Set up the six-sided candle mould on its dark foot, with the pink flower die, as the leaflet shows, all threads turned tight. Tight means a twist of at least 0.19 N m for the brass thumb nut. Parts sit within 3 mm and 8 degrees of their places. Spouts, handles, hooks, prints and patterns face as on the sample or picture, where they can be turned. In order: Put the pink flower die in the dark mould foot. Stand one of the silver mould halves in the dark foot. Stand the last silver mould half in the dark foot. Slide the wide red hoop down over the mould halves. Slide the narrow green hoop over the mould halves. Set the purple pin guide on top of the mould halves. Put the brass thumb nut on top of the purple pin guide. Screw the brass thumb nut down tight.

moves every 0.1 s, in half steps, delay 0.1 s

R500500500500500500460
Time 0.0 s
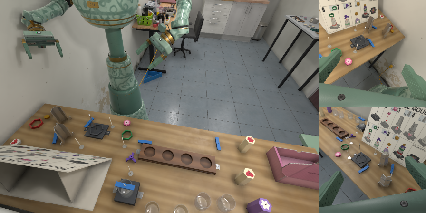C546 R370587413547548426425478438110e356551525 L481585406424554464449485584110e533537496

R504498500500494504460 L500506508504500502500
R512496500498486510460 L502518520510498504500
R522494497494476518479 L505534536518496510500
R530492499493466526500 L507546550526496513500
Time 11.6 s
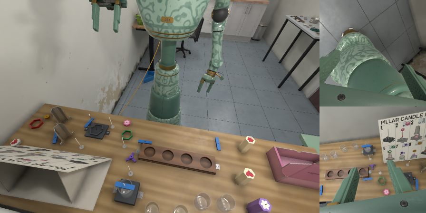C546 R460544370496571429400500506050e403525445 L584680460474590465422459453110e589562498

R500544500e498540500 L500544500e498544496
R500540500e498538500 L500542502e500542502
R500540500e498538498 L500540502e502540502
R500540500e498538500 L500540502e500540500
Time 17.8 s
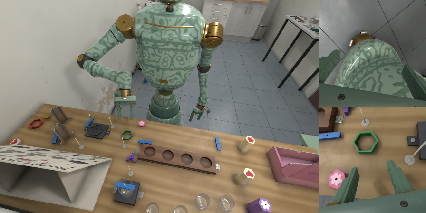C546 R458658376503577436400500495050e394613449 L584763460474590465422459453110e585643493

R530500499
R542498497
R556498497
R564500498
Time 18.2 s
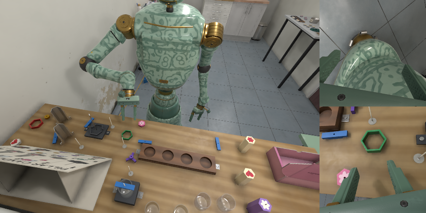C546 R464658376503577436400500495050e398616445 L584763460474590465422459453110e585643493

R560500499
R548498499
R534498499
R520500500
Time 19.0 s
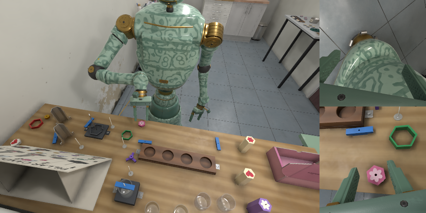C546 R479658376503577436400500495050e410622437 L584763460474590465422459453110e585643493

R498504500500502500500
R498510500
R500520500
R500526500
R500526502
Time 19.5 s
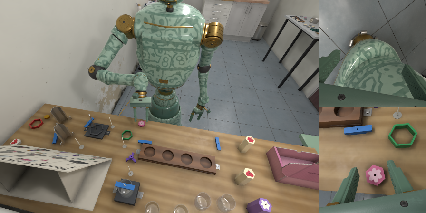C546 R479661376502577436400500496050e411623438 L584763460474590465422459453110e585643493

R500522502
R500514500
R500508500
hold
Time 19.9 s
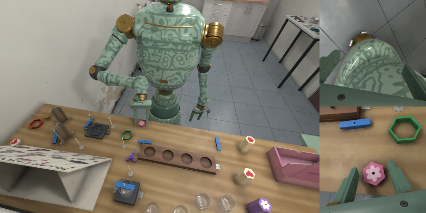C546 R479665376502577436400500496050e411624438 L584763460474590465422459453110e585643493

hold
R500500500500500500478
hold
hold
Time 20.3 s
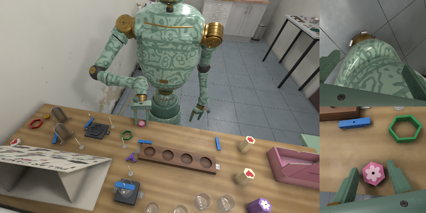C546 R479665376503577436400500496036e411624439 L584763460474590465422459453110e585643493

hold
hold
R500500502500500500490
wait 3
R500496500
R500490500
R498478500
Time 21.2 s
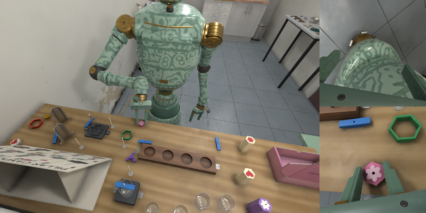C546 R479665376502577436400500496035e411624439 L584763460474590465422459453110e585643493

R494468500
R482456500500498500500
R470448499500494500500
R452442499500492500500
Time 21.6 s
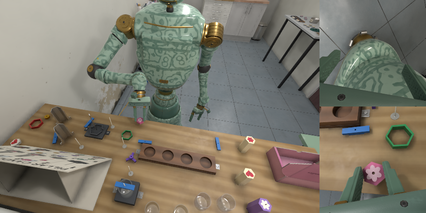C546 R476657376503577436400500494035e409622438 L584763460474590465422459453110e585643493

R436442500500490500500
R424444498500488500500
R418446498500488500500
R416446498500488500500
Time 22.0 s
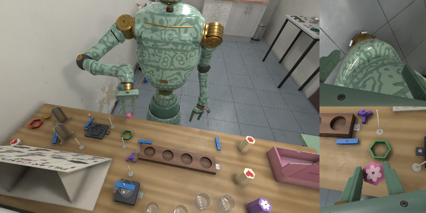C546 R462645375508577437401500486035e396610443 L584763460474590465422459453110e585643493

R418448498500486500500
R416446498500486500500
R416448498500488500500
R418450500500488500500
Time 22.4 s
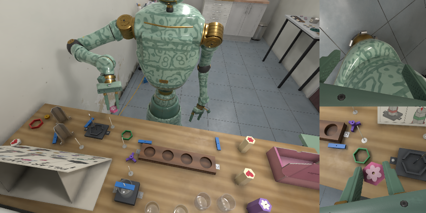C546 R444634375515577438403500477035e383596456 L584763460474590465422459453110e585643493

R424454500500488500500
R436462500500490500500
R450474499500492500500
R468484499
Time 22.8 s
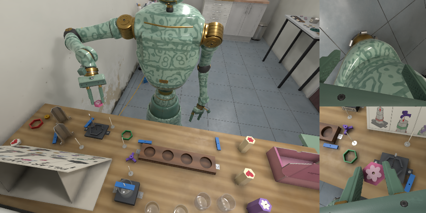C546 R428624375521577440405501468035e378585469 L584763460474590465422459453110e585643493

R482492498500498500500
hold
hold
hold
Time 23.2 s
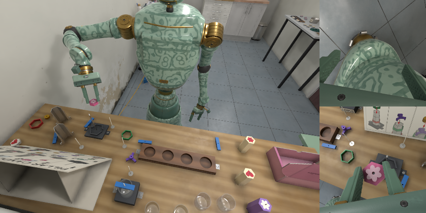C546 R425623375521577440405501467035e377584470 L584763460474590465422459453110e585643493

hold
hold
R502500502
hold
hold
R500500500
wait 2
R498500494
R496504488
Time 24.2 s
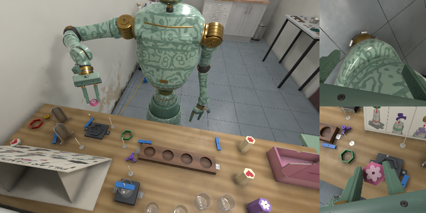C546 R426623375521577440405501467035e378584470 L584763460474590465422459453110e585643493

R489508476
R485510464
R483510460500498502500
R485510460
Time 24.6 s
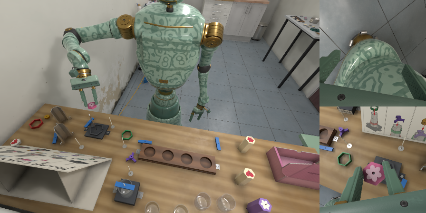C546 R423625369522577440406501467035e379587465 L584763460474590465422459453110e585643493

R489508472
R492504484
R496502492
hold
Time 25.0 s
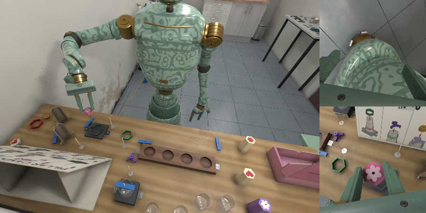C546 R421627363521577440406500466035e380588462 L584763460474590465422459453110e585643493

hold
hold
R500502502
R500504502
R500508502500502498500
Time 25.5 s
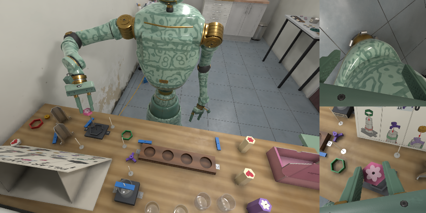C546 R421627363521577440406500466035e380588462 L584763460474590465422459453110e585643493

R500514502
R500518502
R500522500
R502536500
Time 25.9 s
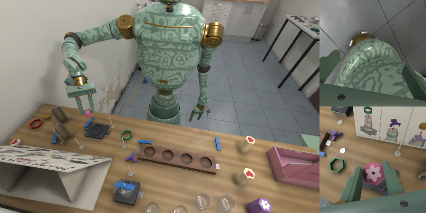C546 R421631363521577440406501467035e380590463 L584763460474590465422459453110e585643493

R500548500
R500558500
R500562500
R500564500
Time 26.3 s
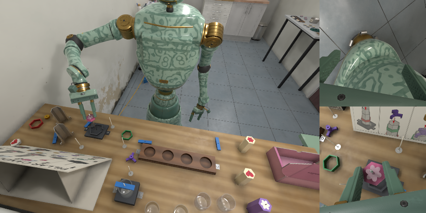C546 R421642363522577440406501467035e381594462 L584763460474590465422459453110e585643493

R500566502
R500562502
R500556500
R500546500
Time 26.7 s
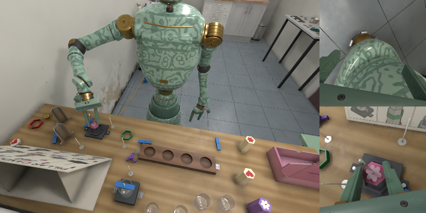C546 R421654363522577440406501467035e382598462 L584763460474590465422459453110e585643493

R502534502
R500520502
R500510500
hold
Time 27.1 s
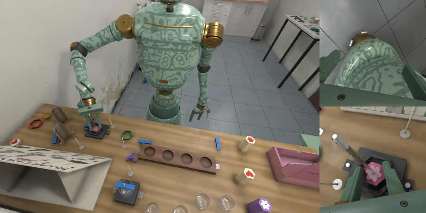C546 R421662363522577440406501467035e384601461 L584763460474590465422459453110e585643493

hold
R500500500500500500510
R500500500500500500508
hold
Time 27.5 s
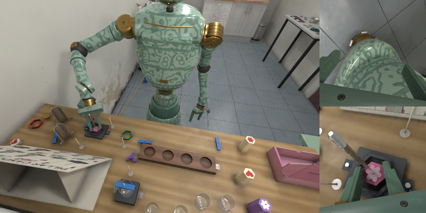C546 R421663363522577440406501467035e384602461 L584763460474590465422459453110e585643493

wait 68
R500498500
R500496500
R500494500
R500492500
hold
hold
hold
hold
R500494500
R500496500500500500490
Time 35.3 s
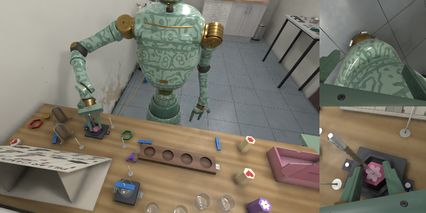C546 R421663363522577440406501467036e384601461 L584763460474590465422459453110e585643493

R500496500500500500490
R500498500498500500490
hold
R500502502
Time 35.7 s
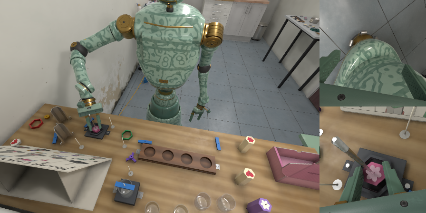C546 R421662363522577440406501467035e384601461 L584763460474590465422459453110e585643493

hold
R500500502502500502510
R500500502502500500508
R502500500500500500500
R500500500
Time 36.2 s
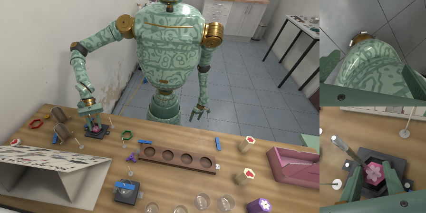C546 R421662363521577440406501467035e384601461 L584763460474590465422459453110e585643493

hold
hold
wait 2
R500496502
R500492504
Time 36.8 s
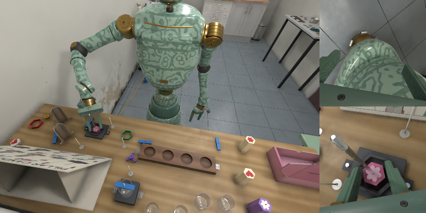C546 R421662363521577440406501467043e384601461 L584763460474590465422459453110e585643493

R498482508
R494472514
R492460520
R493450524
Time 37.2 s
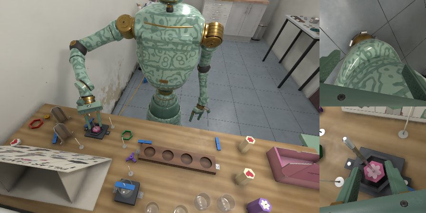C546 R420659365521577440405500467043e382599463 L584763460474590465422459453110e585643493

R493440522
R494430518
R498424510
R500420504
